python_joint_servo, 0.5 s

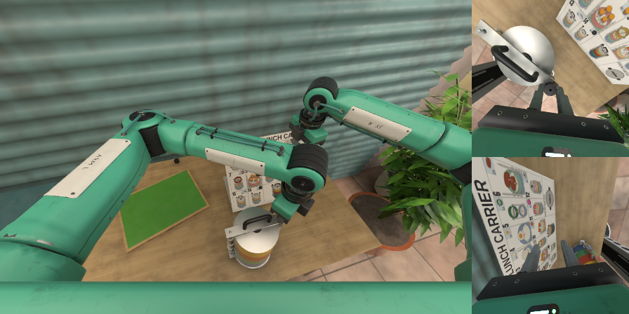R joints 79 47 -75 110 -95 99 130, 547 -215 282, 0 0 -100, -93 -38 0, 43. L joints 82 -2 -89 112 83 -94 162, 340 -135 250, 0 0 -100, 75 -67 0, 26. Torso joints 727. Base. Head 0 48. Camera 134 -2 717, 67 0 -74, 0 -100 0
right.servo_j([1.373, 0.814, -1.305, 1.923, -1.660, 1.729, 2.264])
right.gripper.move(0.043)
left.servo_j([1.430, -0.041, -1.546, 1.949, 1.446, -1.647, 2.823])
left.gripper.move(0.026)
torso.move(0.727)
base.move(0.000, 0.000, 0.000)
head.move(0.000, 0.836)

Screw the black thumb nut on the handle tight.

right.servo_j([1.370, 0.815, -1.306, 1.922, -1.662, 1.727, 2.263])
left.servo_j([1.464, -0.043, -1.572, 1.946, 1.462, -1.612, 2.039])
left.gripper.move(0.014)
torso.move(0.728)
